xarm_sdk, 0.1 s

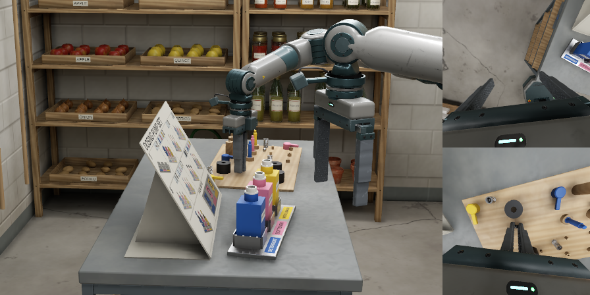R 518 -531 25, 0 0 -100, -79 -61 0, 10. L 674 310 254, 0 0 -100, 0 -100 0, 128. Base. Camera 1323 1401 679, -35 -90 -27, -93 36 0
right.set_servo_cartesian([517.6, -530.9, 25.2, -180.0, 0.1, -52.1])
right.set_gripper_position(68)
left.set_servo_cartesian([674.5, 310.0, 254.4, -179.9, 0.1, 0.0])
left.set_gripper_position(850)
base.move(0.0, 0.0, 0.0)

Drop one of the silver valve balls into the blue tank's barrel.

right.set_servo_cartesian([523.4, -517.6, 61.8, -179.9, 0.0, -52.1])
right.set_gripper_position(1)
left.set_servo_cartesian([674.3, 310.0, 254.5, -180.0, 0.2, 0.0])
base.move(0.0, 0.2, 0.0)
